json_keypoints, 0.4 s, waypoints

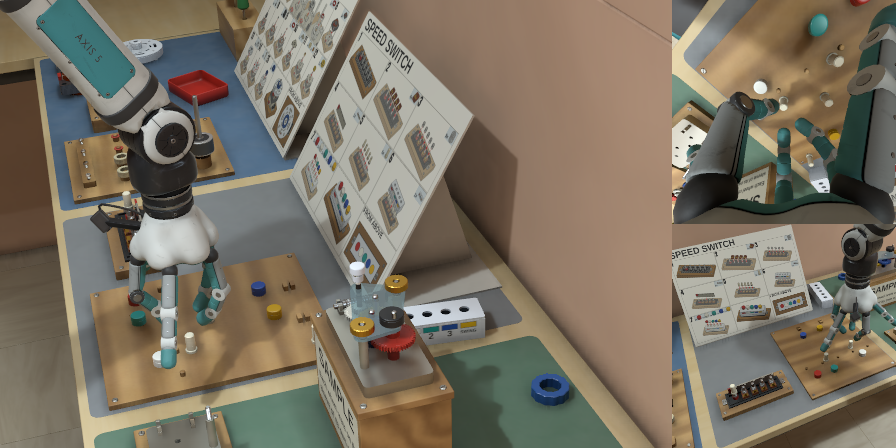R 517 122 869, 0 0 -100, 100 -8 0, 30, tips 0 -23 147, 111 -36 131, 13 19 147, -13 18 146, -113 -37 129. Camera 334 -1027 1642, 28 82 -50, 93 -35 -6
{"arm": {"points": [516.9, 121.7, 989.2, 492.3, 124.2, 869.1, 541.9, 120.3, 869.2], "thumb": [0.0, -23.0, 146.6], "index": [110.8, -35.8, 131.1], "middle": [13.4, 18.6, 146.5], "ring": [-13.4, 18.4, 146.2], "little": [-113.1, -37.0, 128.9]}}

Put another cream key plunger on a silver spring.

{"arm": {"points": [517.8, 120.6, 986.2, 493.6, 123.2, 866.3, 541.3, 119.4, 866.1], "thumb": [0.0, -21.0, 146.7], "index": [112.8, -36.8, 129.1], "middle": [12.4, 17.6, 146.5], "ring": [-12.4, 17.4, 146.2], "little": [-113.5, -36.3, 128.5]}}
